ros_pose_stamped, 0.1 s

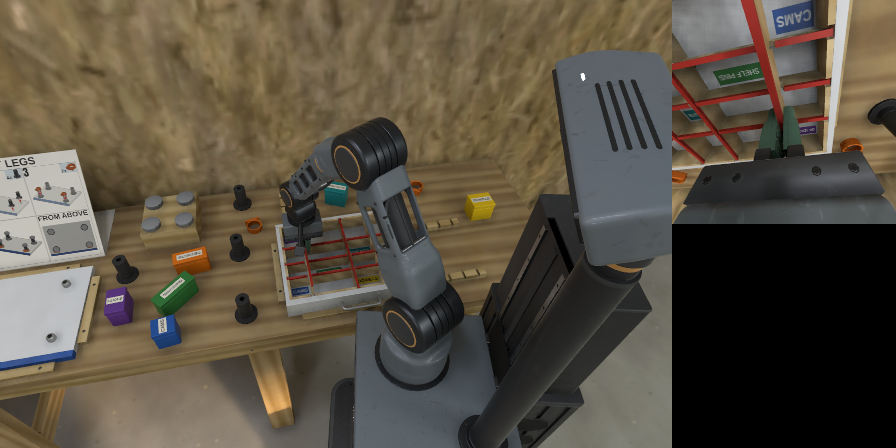R 322 -300 83, 0 2 -100, 97 25 0, 4. Base. Camera 192 444 957, 4 -69 -73, -100 -5 -1
pose: {position: {x: 0.3224, y: -0.3002, z: 0.0827}, orientation: {x: -0.614, y: -0.789, z: -0.006, w: 0.007}}
gripper: {position: 0.0044}
base: {forward: 0.0000, left: 0.0000, turn_left: 0.000}

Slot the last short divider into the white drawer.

pose: {position: {x: 0.3236, y: -0.3032, z: 0.0787}, orientation: {x: -0.614, y: -0.790, z: -0.005, w: 0.009}}
gripper: {position: 0.0004}
